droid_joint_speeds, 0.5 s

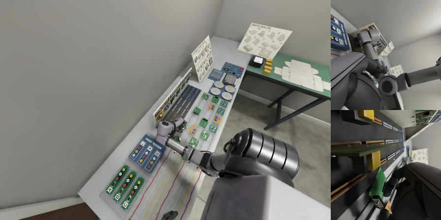R joints -4 3 90 -47 -107 53, 267 -419 23, -65 -20 -74, 28 -96 1, 11, tips 15 28 108, 22 64 109, 5 44 74, -11 40 66, -27 37 60. L joints -52 23 141 109 -74 12, 66 53 235, -60 -77 22, -75 64 19, 96, tips 15 12 123, 26 -105 124, 5 -106 125, -16 -106 122, -40 -102 103. Torso joints 563. Base. Head -57 57. Camera 198 -59 805, 29 -46 -84, -84 -54 0

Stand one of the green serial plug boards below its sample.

[0.00, 0.00, -0.05, 0.01, 0.04, 0.04, 0.90, 0.000, 0.004, 0.002, 0.000, -0.003, 0.000, 0.000, 0.000, 0.000, 0.000, 0.000, 0.000, 0.000, 0.000, 0.000, 0.00, 0.00, 0.00, 0.00, 0.00, 0.00, 0.00, 0.000, 0.000, 0.000, 0.000, 0.000, 0.000, 0.000, 0.000, 0.000, 0.000, 0.000, 0.000, 0.000, 0.000, 0.000, 0.000, 0.000, 0.000, 0.000, 0.00, 0.00]
